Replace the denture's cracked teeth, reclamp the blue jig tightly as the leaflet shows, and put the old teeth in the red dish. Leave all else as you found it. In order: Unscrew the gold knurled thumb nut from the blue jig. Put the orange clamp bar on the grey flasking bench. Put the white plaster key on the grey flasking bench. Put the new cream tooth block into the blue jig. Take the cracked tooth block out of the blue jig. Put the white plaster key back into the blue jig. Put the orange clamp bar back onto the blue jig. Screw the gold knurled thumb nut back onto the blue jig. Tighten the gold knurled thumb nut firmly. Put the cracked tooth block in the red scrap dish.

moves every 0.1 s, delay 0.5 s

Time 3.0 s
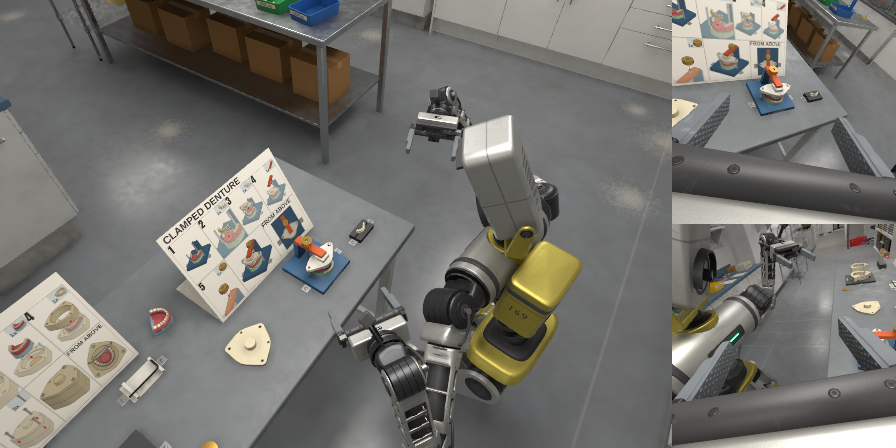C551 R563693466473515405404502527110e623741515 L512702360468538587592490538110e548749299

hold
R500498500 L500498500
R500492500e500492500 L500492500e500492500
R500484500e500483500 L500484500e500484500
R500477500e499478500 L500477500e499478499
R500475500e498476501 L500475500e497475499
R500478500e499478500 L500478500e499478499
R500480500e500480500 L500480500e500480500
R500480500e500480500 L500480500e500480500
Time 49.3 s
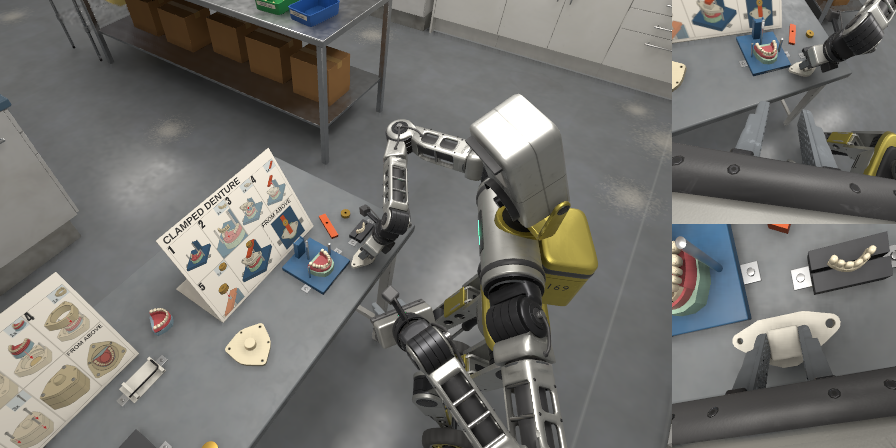C551 R522768439468592522556500583031e548704498 L525708364478563574594494533032e580698271

L482521537493517503500
L482521536493517503500
L482521536493517503500
L482521537493517503500
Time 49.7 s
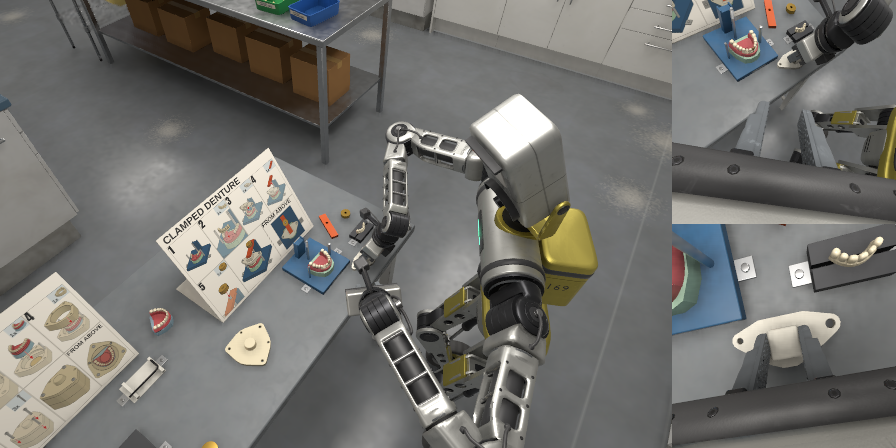C551 R522770439468592522556500583031e549705498 L518718380498572569600495507032e554685279

L481521537493517504500
L481522537493517505500
L481523537494516505500
L481527537496513504500
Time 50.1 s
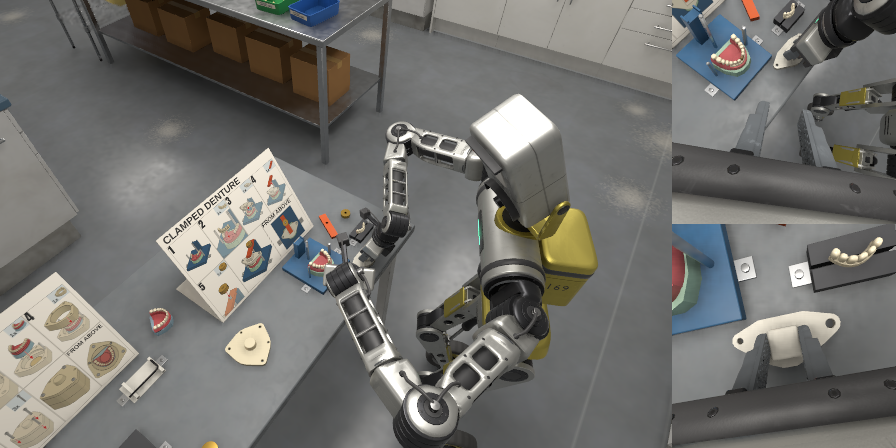C551 R522770439468592522556500583031e549705498 L510727395513580559598497482032e533679298

L482530534497509503500e492515550
L487529522498505502500
R500500500500500500519 L493523511
L497514503
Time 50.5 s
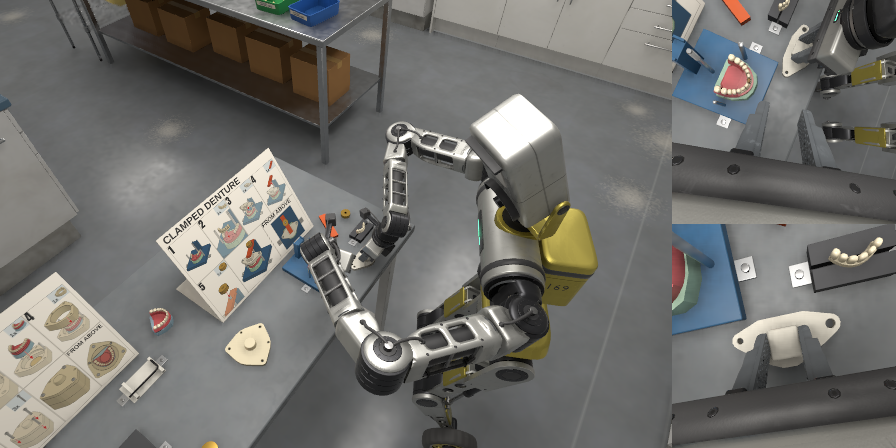C551 R522770439468592522556500583031e549705498 L502737411523587544590498457032e520681322

hold
L500500500500500501500
hold
hold
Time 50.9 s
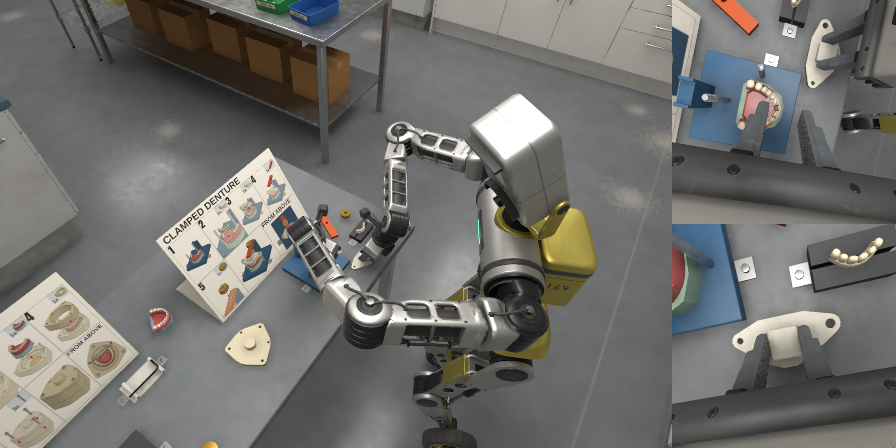C551 R522770439468592522556500583031e549705498 L495749425526590536582499443032e515688343

R500490500
R500480502500496499500
R499480508498480496500
R499484515496465492480e530478535
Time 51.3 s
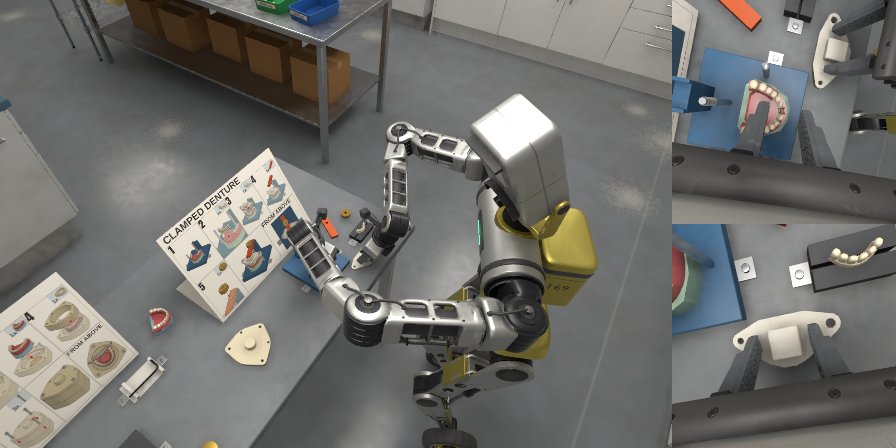C551 R522770439468592522556500583050e549705498 L494753426525590536582499443032e515690344

R499489520497458489500e534478535 L500500501
R500493521499456489500e531483527 Le500500501
R500496521501455488500e526489520
R500497523502455488500e518493512
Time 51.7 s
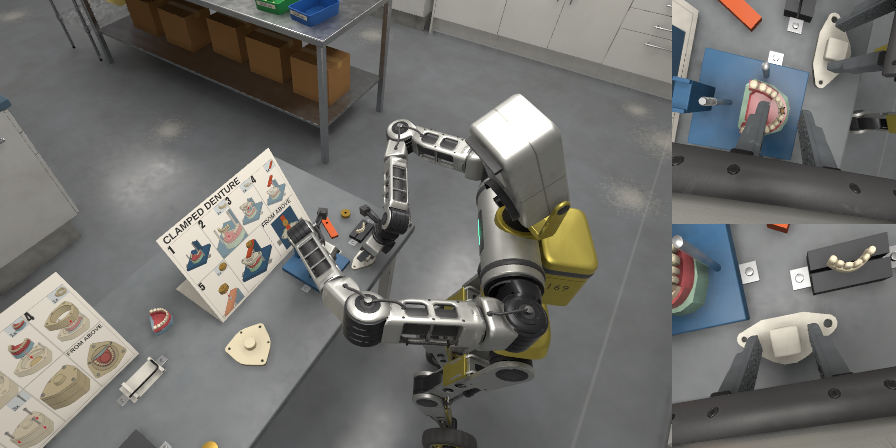C551 R522765440468592521554500584050e549703499 L494753426525590536582500443032e515690344

R500498525504454489500e511494507
R500499527506453490500
R500501524506461493500
R500506520505474495500
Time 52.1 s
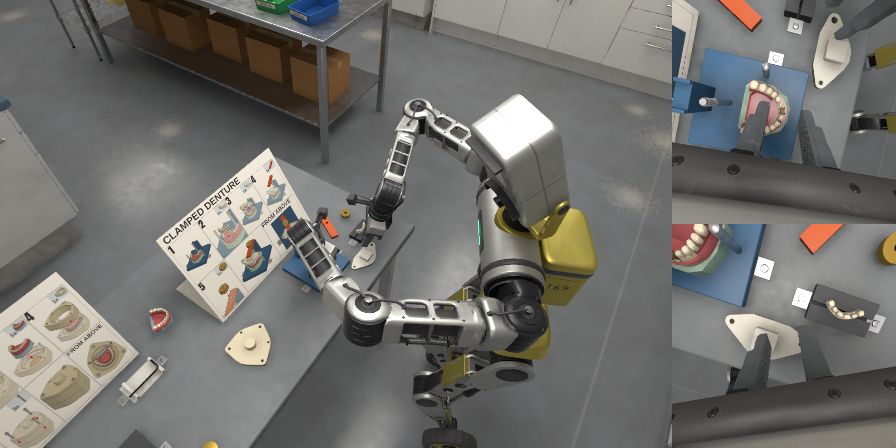C551 R522760447476597500498499600030e562694513 L494753426525590536582500443032e515690344

R500506513503486497500
hold
R500500501
hold
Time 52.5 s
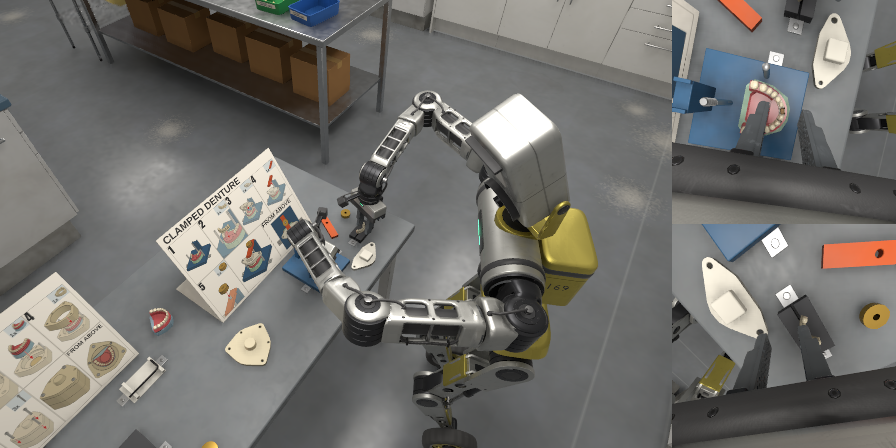C551 R521759458495600496434500575030e568692517 L494753426525590536582500443032e515690344

R499500500500500501494 L500500500500500500492
R499507500 L500507500
R500517500 L499518499
R500520501 L499521499
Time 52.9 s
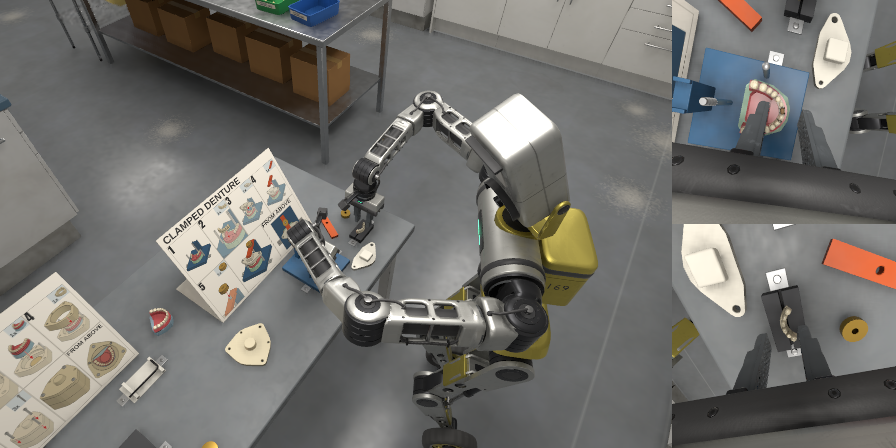C551 R521761464500600500417500556030e568692517 L494753426525590536582500443032e515690344

R500516500 L500517500
R500510500 L500510501
R499505500 L500506500
R499502500
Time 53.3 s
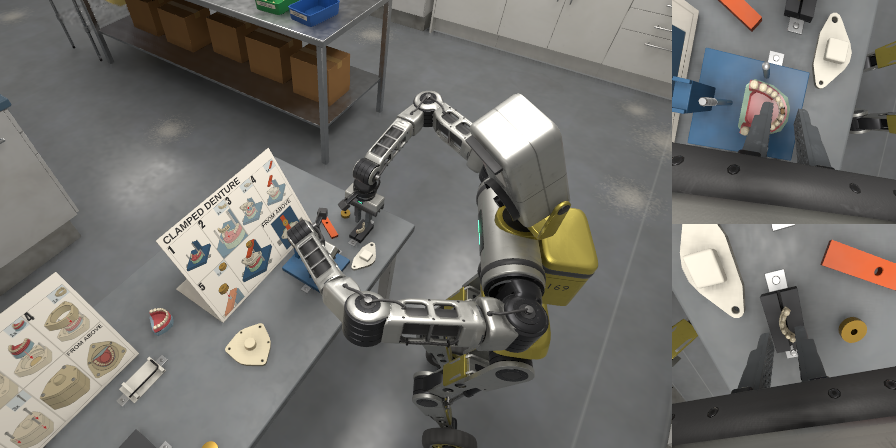C551 R521762464499600500417500556024e568693517 L494754426525590536582500443024e515690344

L500501500
R501500500500499500476 L500500500501500500476
hold
L500500500500500500500
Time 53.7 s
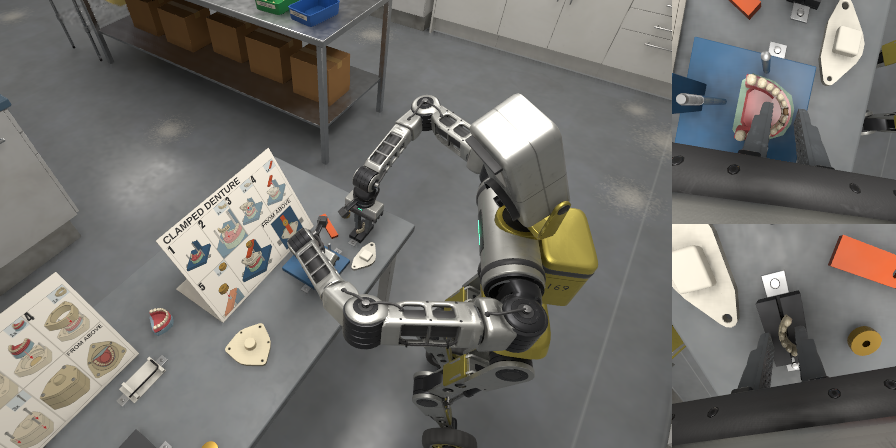C551 R521769464500600500417500556024e568696517 L494761426525590536582500443024e515695345

hold
hold
hold
L499492500
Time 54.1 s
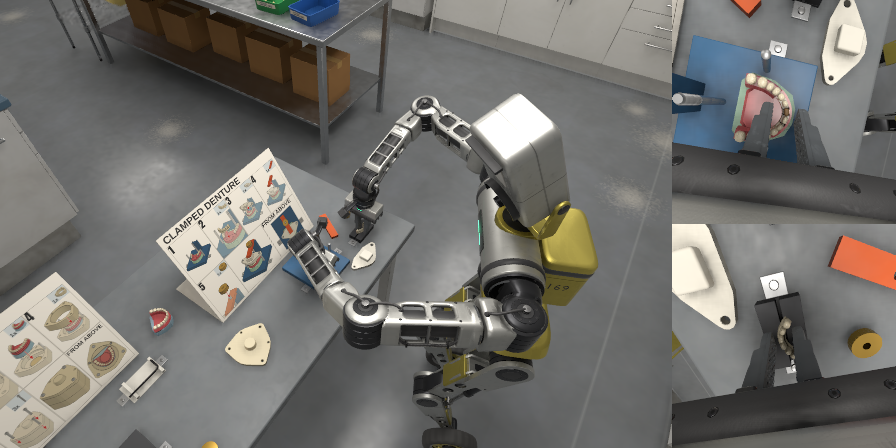C551 R521770464500600500417500556010e568696516 L494762426525590536582500443016e515695345

R500498500 L499482500
R499489498 L498472496500496501500
R496479494 L497471489500491500500
R486474482e483486488 L491472477500479500500e505475466
R477474469500501499500 L486476465500466500500e509470455
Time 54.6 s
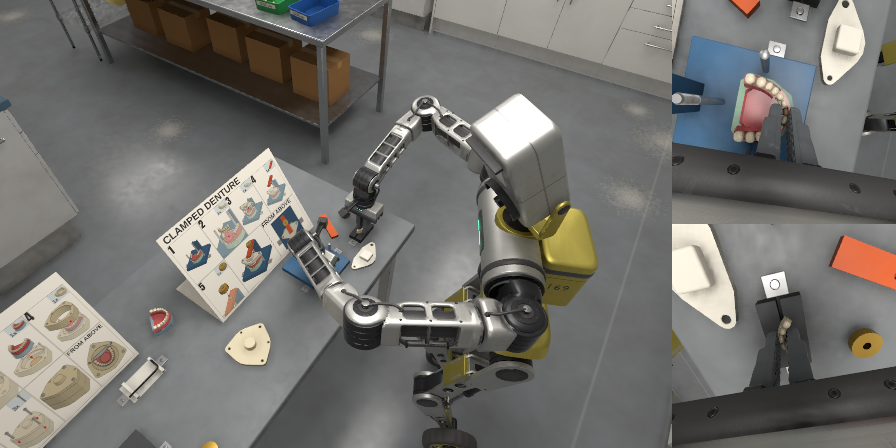C551 R521770464499600500417500556009e568696516 L494762426525590536582500443008e515695345

R472478461 L484480458500459500500
R471484459 L484484455499457499500
R471487459 L483485455499456499500
R470488459499501500500 L483485454499457499500
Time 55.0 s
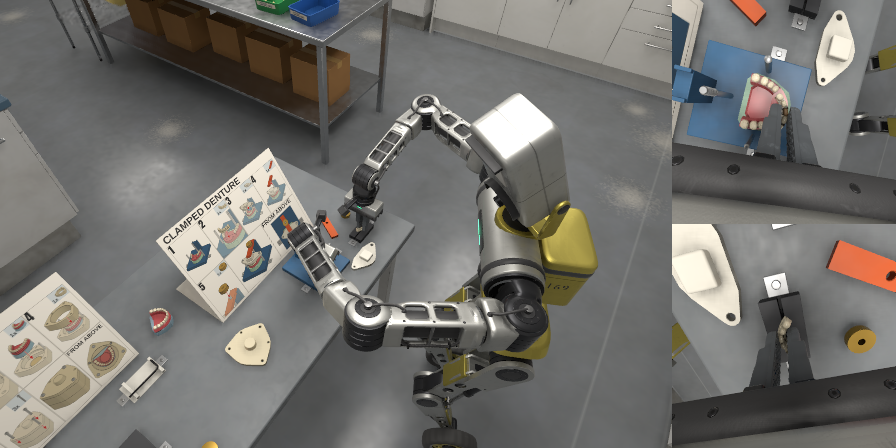C551 R520765463499600500417500556009e567694516 L493752423522590538586500449008e515689341

R470492458 L484485453499458499500
R472498460 L485486455499461499500
R480509472500500500500 L489488465500474499500e515493481
R489516486 L493492475500487500500e509501486
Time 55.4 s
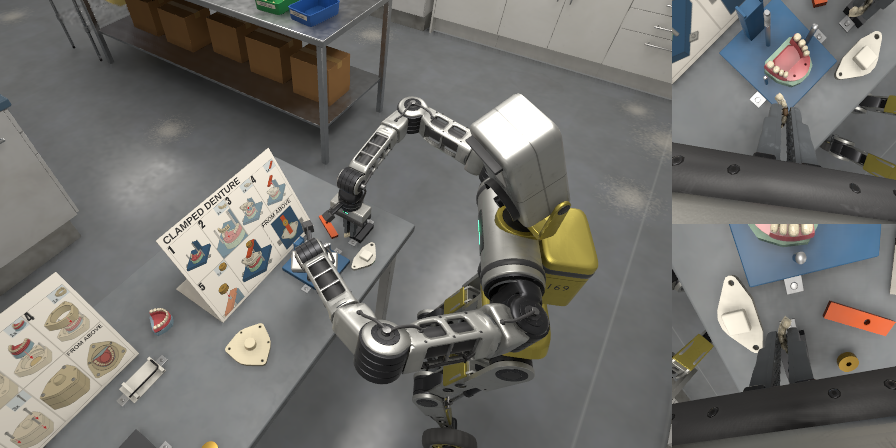C551 R509756448501600500418501557009e553690504 L487742406498590543600500504008e521676320

R495513496 L496496487499495500500e505501492
hold
hold
R500500500
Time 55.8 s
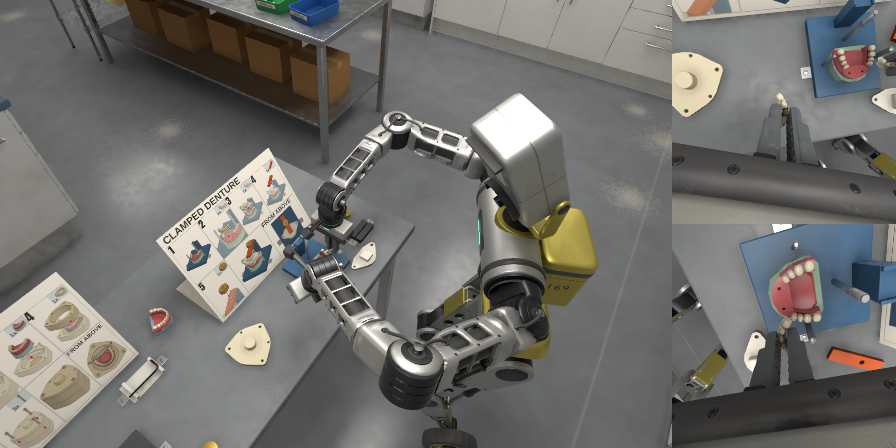C551 R497752429502600499418502557009e541689485 L480736386474590533578500562008e531666308

R500501500
R500506500500501500500
R500512501
R500513500500501500500
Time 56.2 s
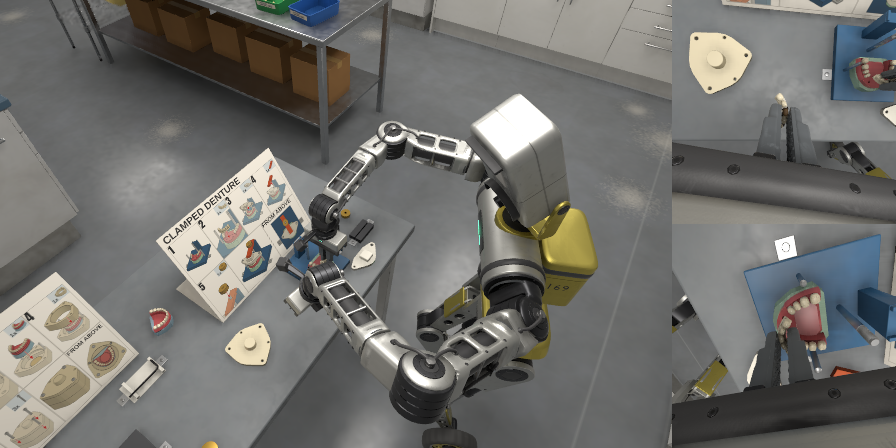C551 R494757425501600499418502557009e539692481 L478733379470591530570500571008e534667304

R500510500
R500507500
R500505500
hold
